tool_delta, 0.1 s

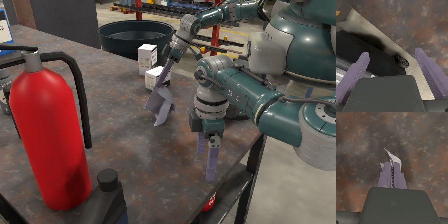R -30 416 866, -48 85 -22, -10 20 97, 3. L 91 429 471, 0 100 0, -13 0 99, 80. Camera 1440, 0 53 85, 100 -1 0

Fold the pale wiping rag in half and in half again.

R518468483490503495503 L500500500
